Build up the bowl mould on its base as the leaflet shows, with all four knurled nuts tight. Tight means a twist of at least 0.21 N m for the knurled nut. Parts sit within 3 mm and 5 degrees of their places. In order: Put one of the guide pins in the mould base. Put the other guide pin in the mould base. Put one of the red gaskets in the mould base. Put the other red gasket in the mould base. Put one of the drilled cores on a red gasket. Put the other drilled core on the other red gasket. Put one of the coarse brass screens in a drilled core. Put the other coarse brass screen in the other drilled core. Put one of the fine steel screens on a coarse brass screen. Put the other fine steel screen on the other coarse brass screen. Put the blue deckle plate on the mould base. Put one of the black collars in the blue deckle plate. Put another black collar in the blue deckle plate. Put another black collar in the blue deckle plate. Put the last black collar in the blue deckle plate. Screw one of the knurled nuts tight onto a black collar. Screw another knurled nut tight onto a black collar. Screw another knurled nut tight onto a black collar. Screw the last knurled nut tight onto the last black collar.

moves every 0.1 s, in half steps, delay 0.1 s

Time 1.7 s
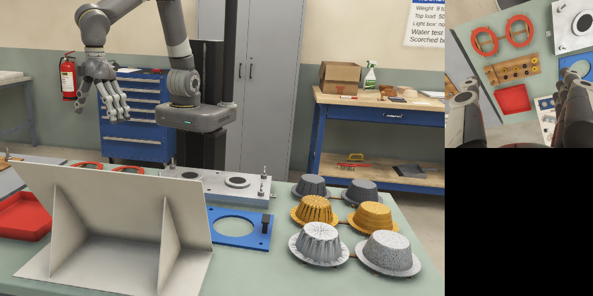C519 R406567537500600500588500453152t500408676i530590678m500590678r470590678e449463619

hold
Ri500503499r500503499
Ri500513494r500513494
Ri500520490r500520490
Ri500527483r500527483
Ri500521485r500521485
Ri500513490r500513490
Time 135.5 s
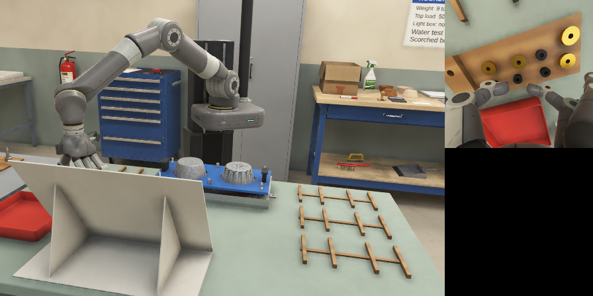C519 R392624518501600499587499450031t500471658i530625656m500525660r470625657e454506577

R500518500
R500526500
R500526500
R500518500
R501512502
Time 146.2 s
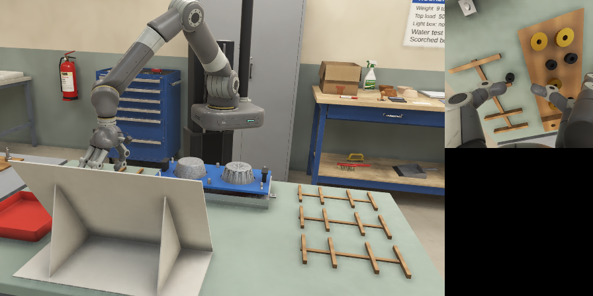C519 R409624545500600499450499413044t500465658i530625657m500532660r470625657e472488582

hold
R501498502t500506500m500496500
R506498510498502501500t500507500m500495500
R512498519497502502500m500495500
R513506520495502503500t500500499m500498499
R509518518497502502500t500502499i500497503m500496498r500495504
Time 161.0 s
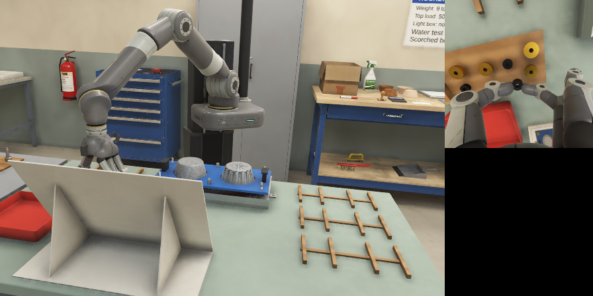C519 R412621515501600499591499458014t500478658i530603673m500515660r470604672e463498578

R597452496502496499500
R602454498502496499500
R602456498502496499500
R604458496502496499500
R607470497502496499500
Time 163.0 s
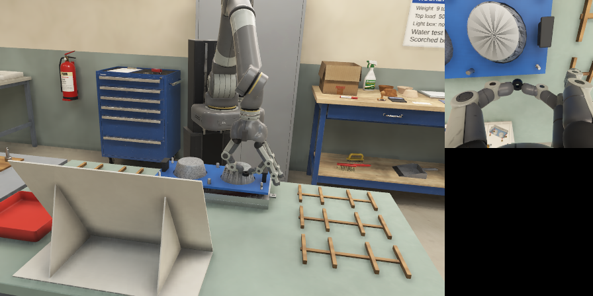C519 R530606511501600500596499473014t500478658i530602674m500515660r470598675e516475589

R551518499499498498500
R531516500
R514508500
hold
hold
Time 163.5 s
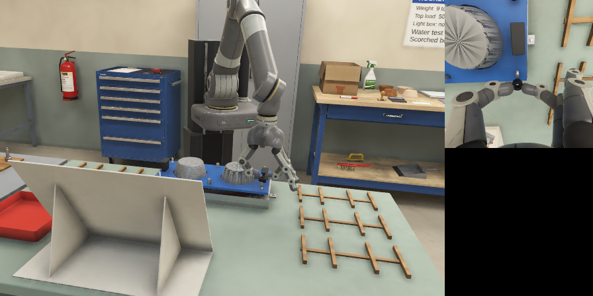C519 R541610511501600499596499474014t500478658i530602674m500515660r470598675e521478586

hold
hold
R502504511
R504508518501498502500
R504510514
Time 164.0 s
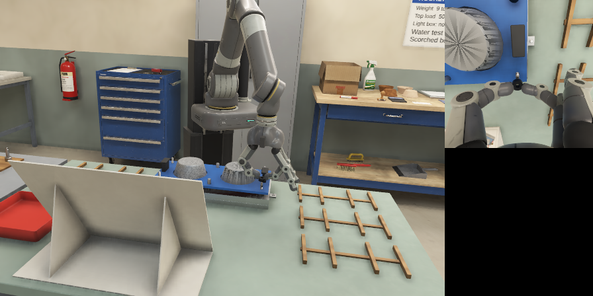C519 R541610513501600499596498474014t500478658i530602674m500515660r470598675e521478586

R501508506
R499508503
R500510500
R500512500
R500514500
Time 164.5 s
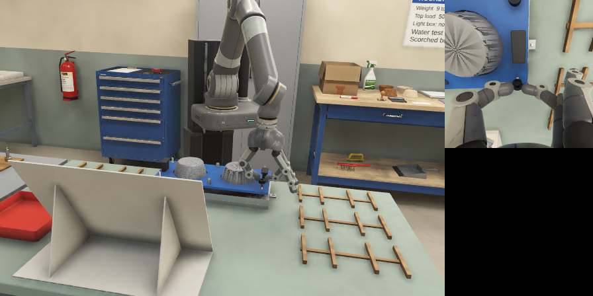C519 R541613514501600500597499474014t500478658i530602674m500515660r470598675e522478586

R500516500
R500518500
R500514500
R500510500
R500506500
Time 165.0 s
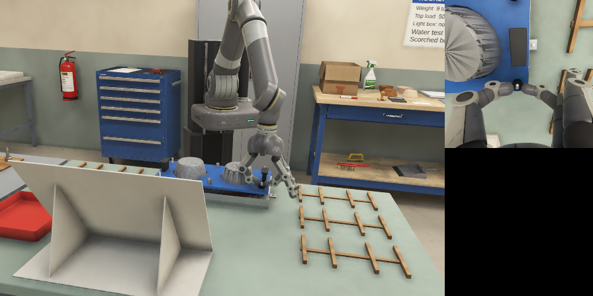C519 R541617514501600500597499474014t500478658i530602674m500515660r470598675e522480584

R500504500
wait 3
Rt500502499i500503498m500497498r500499500
R500496500t500501500i500501500m500499500r500500499
R500486500t500498500m500502500r500501500
R500474500t500497500m500503500r500501500
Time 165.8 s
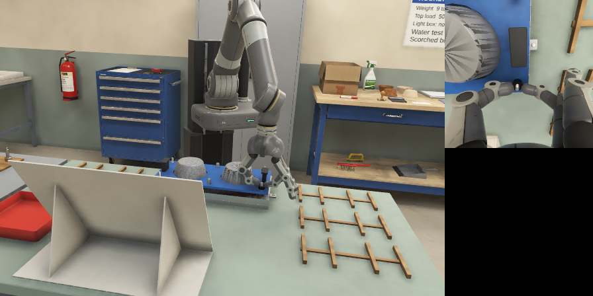C519 R541618514501600500597499474014t500478658i530602674m500515660r470597675e522480583

R498462501t500495500i500503498m500507500r500503499
R497456502500502500500t500494500i500512492m500510500r500514492
R482462502500506500500t500496500i500516488r500516490
R463474502502510499500t500498500i500514489m500504500r500512491
R434488504502518499500i500509492r500505496
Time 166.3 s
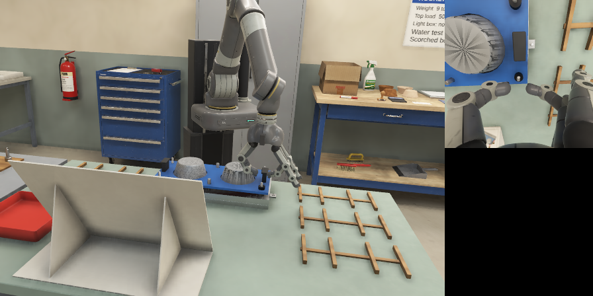C519 R540608514501600499596499473029t500472658i530613667m500525660r470612668e521476589

R410498507500524500500i500507494r500506495
R398500510500526500500i500505496
R393500510500528500500r500514488
R392500508501530502500
R392500508501528502500
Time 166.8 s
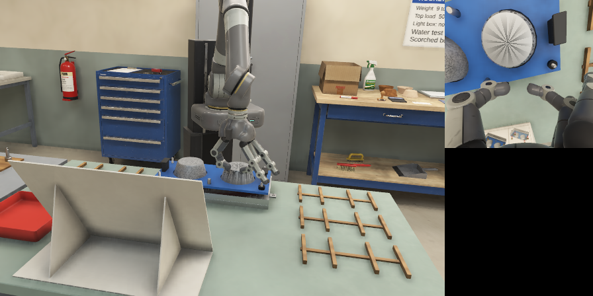C519 R519607516501600499589498455031t500472658i530624657m500526660r470613667e512473592

R394500507500528500500r500505496
R392500508500528500500r500505496
R392500508500528500500r500502498
R392498508500530500500
R392498508501530502500r500501499
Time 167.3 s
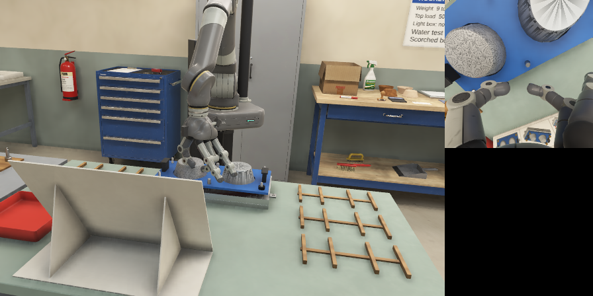C519 R486607518501600499572498430031t500472658i530625657m500526660r470624657e503473592

R389500508501528502500
R392502508500528500500r500503497
R392500508498528501500
R392502508499528503500
R394508507501528502500e466524476
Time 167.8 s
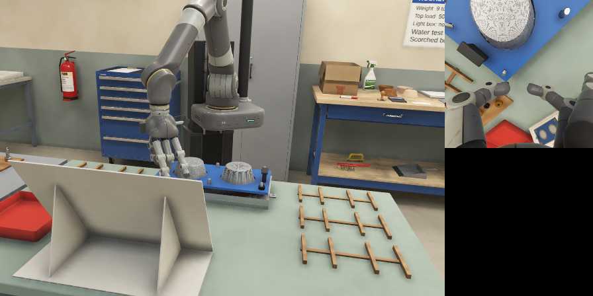C519 R459607521501600499552499414031t500472658i530625657m500526660r470623659e493476589

R397522508500528500500e462530469
R397536508498528501500
R399544509498526501500
R404546508498526501500
R413544507498524501500
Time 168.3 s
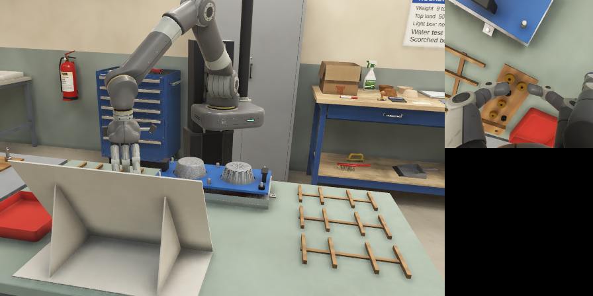C519 R427614523501600499525499403031t500472658i530624657m500526660r470622659e481485581

R429542507498518501500
R451534505499512503500
R471522502499508503500
R488508500
hold
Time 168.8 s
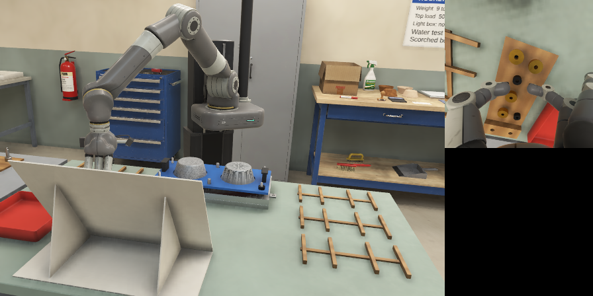C519 R410623524500600499510499400031t500472658i530624657m500526660r470622659e471495576

R500500500500500500500
hold
R500500500
R502500499
R502510499
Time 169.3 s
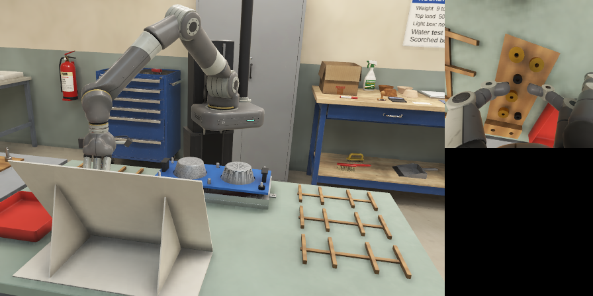C519 R409624525500600499509499400031t500472658i530624657m500526660r470622659e470496576

R500522500
R498526501
R500522500
R501516502
R500510500
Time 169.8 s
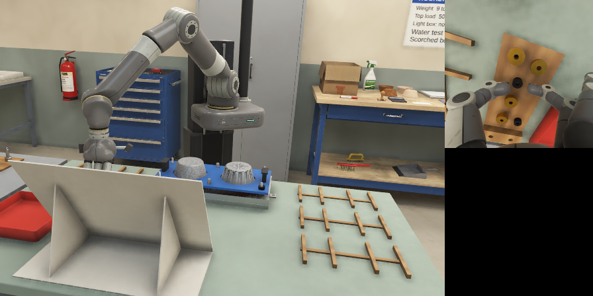C519 R409629525500600499509499400031t500472658i530624657m500526660r470622659e469498574

hold
hold
hold
R501500502t500505500m500495500r500503497
R500502500
R500502500t500505500m500495500
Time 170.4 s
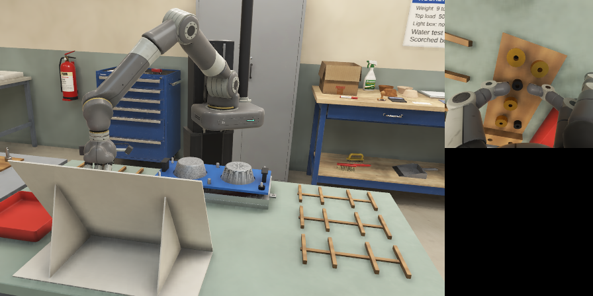C519 R409630525500600499509499400029t500473658i530624657m500525660r470622659e469499574

Rm500494500r500503497
Rt500503500m500495500
Rt500503500m500494500
Rt500504500m500494500
Rt500500499m500498499
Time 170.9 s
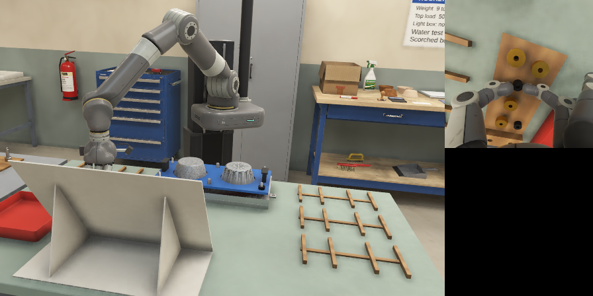C519 R409631525500600499509499400015t500478658i530624657m500516661r470621660e469499574

Rt500502498i500497503m500496497r500502498
Ri500493506m500495497r500498502
Rt500504498i500493506m500494497r500496503
Ri500492506r500494505
R500498500i500492506r500493505
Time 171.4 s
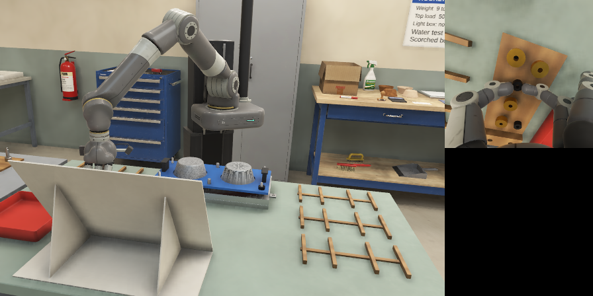C519 R409631525500600499509499400014t500478658i530619662m500515660r470618663e469499574

R500488500i500492506r500492506
R501476502i500492505r500493505
R506464506500502500500i500492505r500495503
R514456510500508500500i500494504r500499501
R530452521500516500500i500493504r500499501
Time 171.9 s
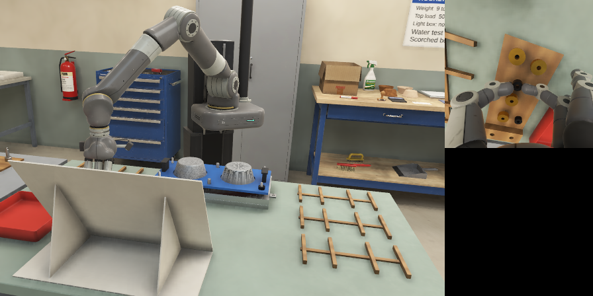C519 R409627525500600499508499400014t500478658i530608670m500515660r470609670e470496575

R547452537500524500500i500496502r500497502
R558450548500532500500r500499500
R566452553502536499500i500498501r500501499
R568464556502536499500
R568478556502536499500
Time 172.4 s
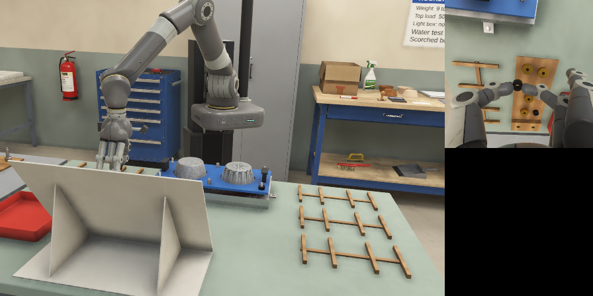C519 R423613535499600498483498401014t500478658i530601674m500515660r470602674e483481585

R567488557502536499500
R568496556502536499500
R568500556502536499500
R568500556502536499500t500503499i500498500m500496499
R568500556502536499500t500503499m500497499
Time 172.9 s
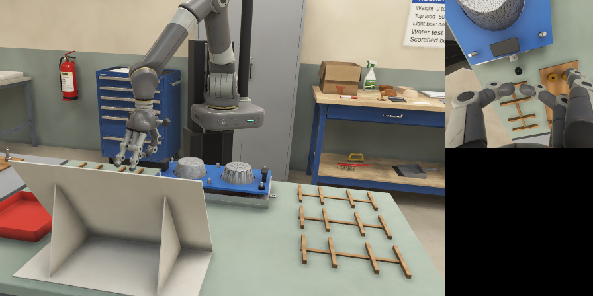C519 R441609551498600498450498413007t500481657i530599675m500510658r470602674e496470597

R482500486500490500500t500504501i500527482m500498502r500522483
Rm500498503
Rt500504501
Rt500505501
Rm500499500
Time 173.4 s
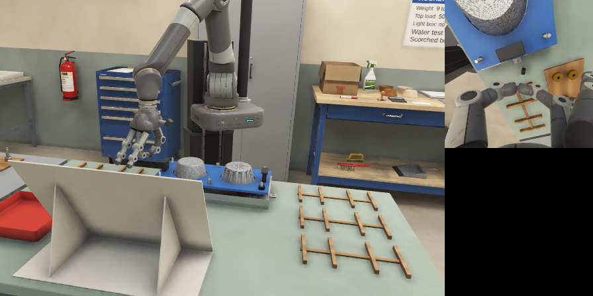C519 R442610552499600498448498415000t500485657i530623659m500507660r470618663e497470598

R497504495500496500500t500496500m500508499r500505496
R496516486498480501500t500487499m500516499
R499528479497468502500t500479501m500523500r500505496
R500542477497464502500t500482501m500518500
R497552476496464500500t500488501r500502498
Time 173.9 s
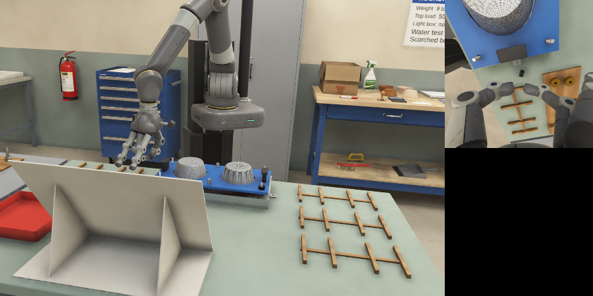C519 R443613550498600497460496409022t500477658i530625657m500522660r470623659e495471596

R497556480494468501500
R499552487494474501500
R501542490497484499500t500499499
R499532494
R499522498498498501500
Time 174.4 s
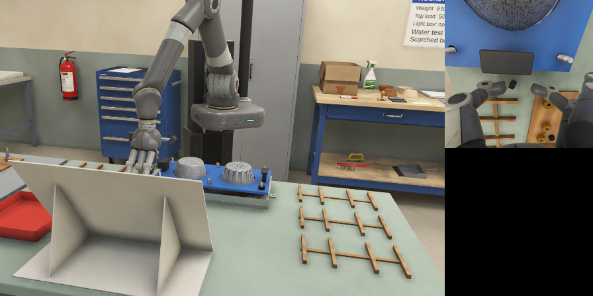C519 R442627545499600494485494401044t500465658i530625657m500532660r470624657e486478588

R501514502
R499506498
R497502495
R496500493
R496500493
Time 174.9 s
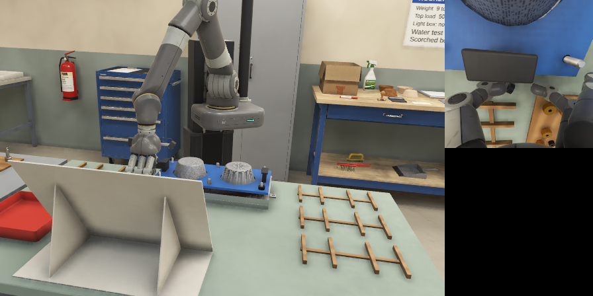C519 R442630544499600493486493401044t500465657i530625657m500532660r470625657e484480586

R493500493
R492500491
R492500491
R492500491
R494500490
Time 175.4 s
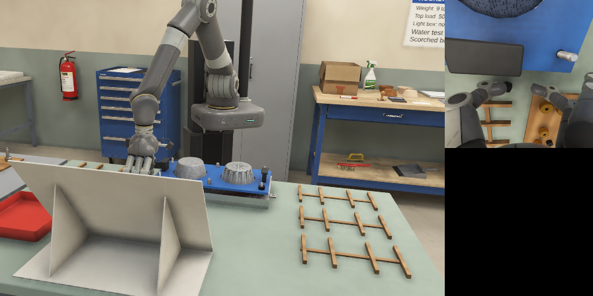C519 R440630542499600493486493401044t500465657i530625657m500532660r470625657e484481585

R493496493
R496488500
R497480511500498500500
R496472524502488499500
R492472529504484500500
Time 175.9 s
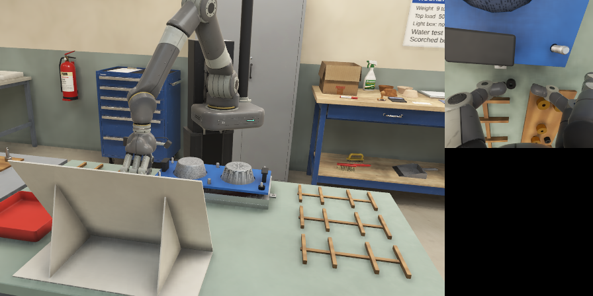C519 R438628542499600493487493401044t500465657i530625657m500532660r470625657e484480586

R494484518503490501500
R499496506
hold
R500500500
R500504500t500507500m500495500
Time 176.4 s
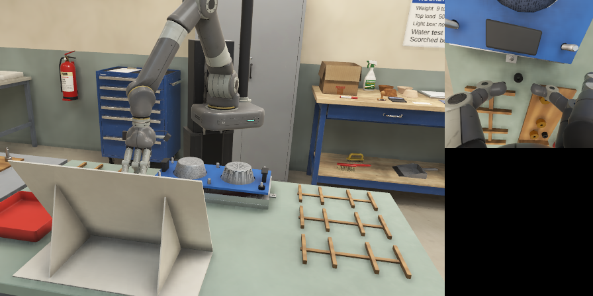C519 R437624545499600495495494400044t500465657i530625657m500532660r470625657e484478590

R501518497502498499500
R500530496502496499500m500495500
R498532497t500501500m500499500
R499524498t500498500m500499500
R500516500t500498500m500499500
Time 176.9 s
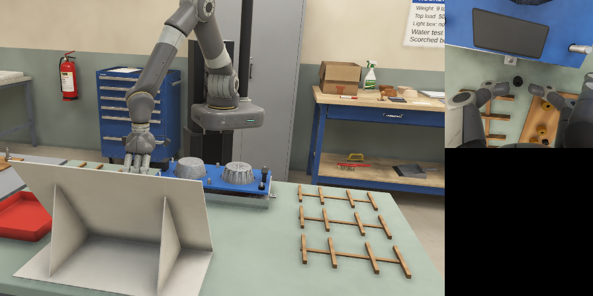C519 R437629545500600496496496400033t500471658i530625657m500527660r470625657e482481586

R500510500t500501499i500496503m500495498r500496503
Rt500501500i500500499m500499500r500500499
Rt500503500i500499501m500497500r500499501
Rt500500501i500503498m500501501r500503498
Rt500501501
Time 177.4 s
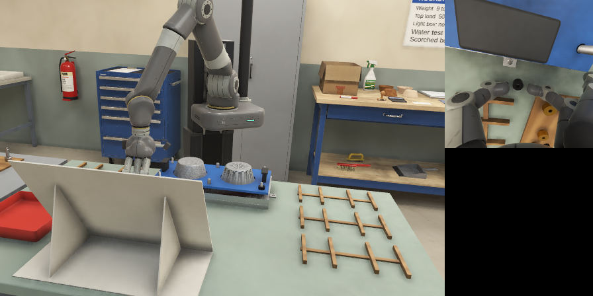C519 R437632545500600495496495400031t500471657i530623658m500525659r470623658e481482585

Rt500505500m500496500
R500502500
Rt500505500
Rt500504500m500496501
Rt500503500m500496501
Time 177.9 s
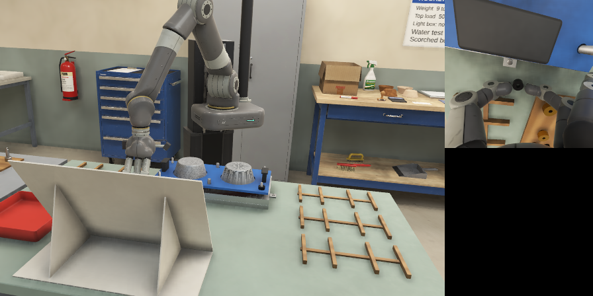C519 R437632545500600495496495400022t500476658i530625657m500521659r470625657e480482585

Rt500503500m500495500
Rt500504500m500495500
Rt500504500m500495500
Rt500500499m500498499
Rt500502498i500497502m500495497r500497502
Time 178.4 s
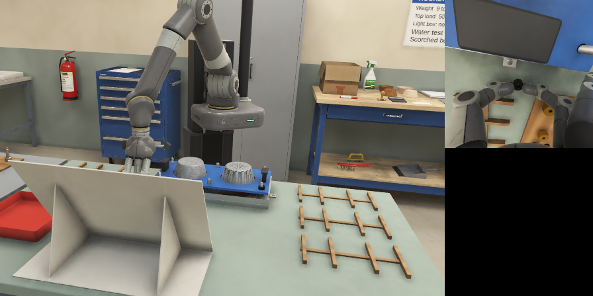C519 R437632545500600495496495400014t500479659i530625657m500516661r470625657e480482585

Rt500503497i500492506m500494495r500492506
Ri500493506m500494496r500493506
Rt500505498i500492506m500493497r500492506
R500496500i500492506r500492506
R500486500i500492506r500492506
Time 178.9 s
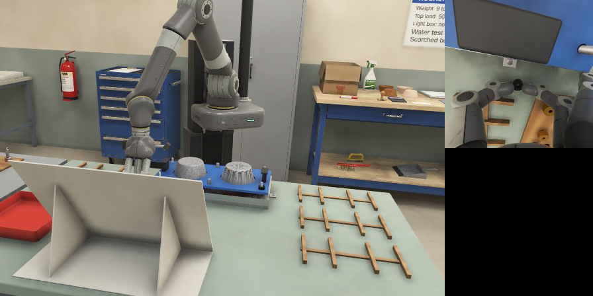C519 R437632545500600495496495400014t500478658i530617664m500516660r470617664e480482585

R501470502i500492505r500492505
R501446502i500492505r500492505
R505428504500504500500i500492505r500492505
R515422512502516499500i500492504r500492504
R529430527502528499500
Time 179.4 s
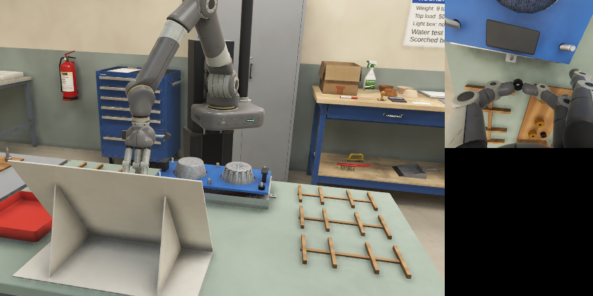C519 R438621545499600495495495400014t500479659i530604672m500516661r470604672e485476591

R545450542502546499500
R556468555503560501500i500496502r500496502
R560486559503564501500
R560498559502562499500
R553502552502554496500
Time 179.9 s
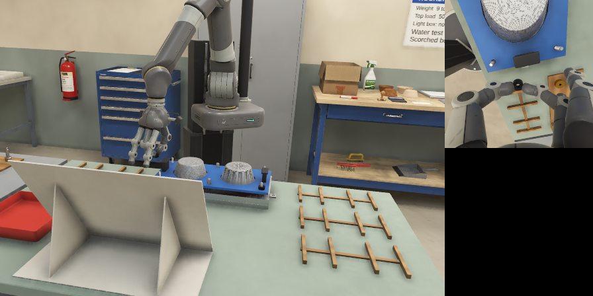C519 R450609557497600496452495413014t500479659i530596676m500516661r470596676e499466606

R540500538503544498500
R528500525502530499500
R516502514502516499500
R506500506502506499500
R501500502
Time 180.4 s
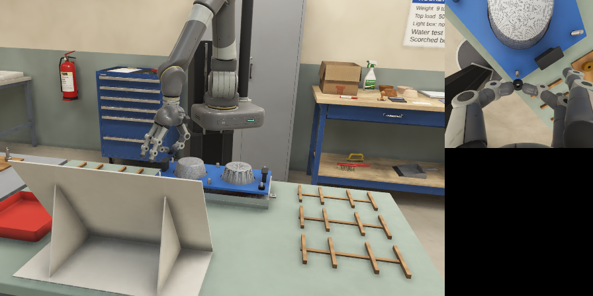C519 R460609567498600498424497435014t500479659i530595676m500516661r470595676e503463614

hold
hold
R506504491
R511510484
R510512486
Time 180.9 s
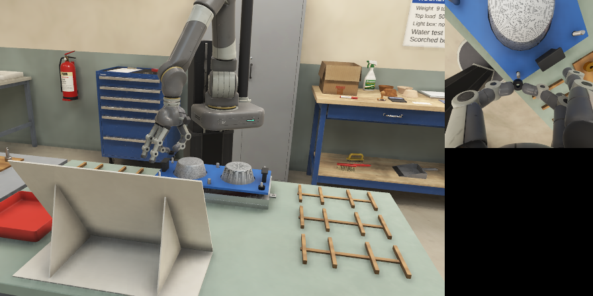C519 R461610566498600498423497436014t500479659i530595676m500516661r470595676e503463613

R506510494
R502508499
R500508500
R500512500
R500514500
